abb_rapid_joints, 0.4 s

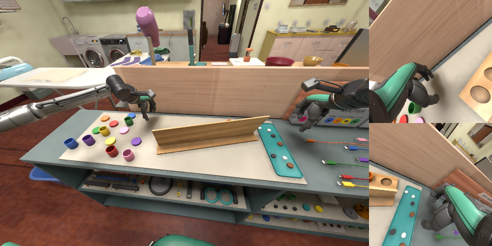R joints -22 129 20 109 80 -41 64, 562 -316 152, 1 0 -100, 98 -18 1, 58, tips 15 10 124, 24 83 125, 6 83 125, -10 40 66, -21 39 60. L joints 88 67 -83 103 60 -58 42, 585 291 91, 1 1 -100, -100 2 -1, 47, tips 15 -16 124, 24 -78 125, 6 -77 125, -10 -40 66, -22 -39 60. Torso joints 210. Base. Head 12 34. Camera 159 18 464, 71 17 -68, 20 -98 -3
T_ROB_R: MoveAbsJ [-21.9,128.6,19.8,109.1,80.4,-40.8,64.1], vmax, fine, tool0;
T_ROB_R: g_MoveTo 57.7;
T_ROB_R: Set_thumb [15.1,10.3,124.3];
T_ROB_R: Set_index [23.8,82.8,125.2];
T_ROB_R: Set_middle [5.9,83.1,125.4];
T_ROB_R: Set_ring [-10.1,40.4,66.2];
T_ROB_R: Set_little [-21.4,39.1,59.6];
T_ROB_L: MoveAbsJ [88.4,66.8,-83.3,103.3,60.3,-58.2,42.5], vmax, fine, tool0;
T_ROB_L: g_MoveTo 46.8;
T_ROB_L: Set_thumb [15.2,-15.7,124.3];
T_ROB_L: Set_index [24.1,-77.7,125.4];
T_ROB_L: Set_middle [5.7,-77.4,125.0];
T_ROB_L: Set_ring [-9.9,-39.9,65.8];
T_ROB_L: Set_little [-21.6,-39.1,59.7];
Set_torso [210.0];
Set_base [0.0,0.0,0.0];
Set_head [11.6,33.5];

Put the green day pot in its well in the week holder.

T_ROB_R: MoveAbsJ [-21.8,128.6,19.8,109.1,80.4,-40.8,64.0], vmax, fine, tool0;
T_ROB_R: g_MoveTo 57.8;
T_ROB_R: Set_thumb [15.2,10.1,124.3];
T_ROB_R: Set_index [23.8,83.8,125.2];
T_ROB_R: Set_middle [6.0,83.0,125.4];
T_ROB_R: Set_ring [-10.2,40.8,66.1];
T_ROB_R: Set_little [-20.7,38.6,59.7];
T_ROB_L: MoveAbsJ [85.9,76.3,-80.8,97.4,70.5,-52.5,25.6], vmax, fine, tool0;
T_ROB_L: g_MoveTo 47.0;
T_ROB_L: Set_thumb [15.3,-15.6,124.3];
T_ROB_L: Set_index [24.0,-77.4,125.6];
T_ROB_L: Set_middle [5.7,-77.5,124.9];
T_ROB_L: Set_ring [-9.9,-40.0,65.9];
T_ROB_L: Set_little [-21.4,-39.1,59.7];
Set_base [0.1,-0.1,0.0];
